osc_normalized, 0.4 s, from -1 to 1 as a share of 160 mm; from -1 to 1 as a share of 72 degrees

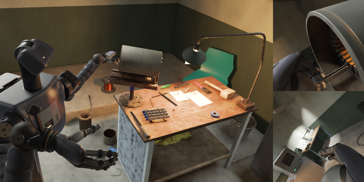R 511 -252 644, 65 76 -10, 75 -65 -10, 96, tips 15 -12 123, 21 106 124, 4 106 125, -13 107 122, -28 104 102. L 119 798 357, 23 57 -79, 2 -81 -58, 3, tips 15 -38 125, 21 -56 125, 4 -55 125, -13 -52 122, -27 -53 110. Base. Camera 722 -706 1135, -23 81 -54, 94 32 7

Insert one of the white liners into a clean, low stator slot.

[0.000, 0.000, 0.000, 0.000, 0.000, 0.000, -1.00, 0.000, 0.000, 0.000, 0.000, 0.000, 0.000, 0.000, 0.000, 0.000, 0.000, 0.000, 0.000, 0.000, 0.000, 0.000, 0.042, 0.016, -0.009, 0.000, 0.000, 0.000, 1.00, 0.000, 0.000, 0.000, 0.000, 0.000, 0.000, 0.000, 0.000, 0.000, 0.000, 0.000, 0.000, 0.000, 0.000, 0.000, 0.000, 0.000, 0.000]
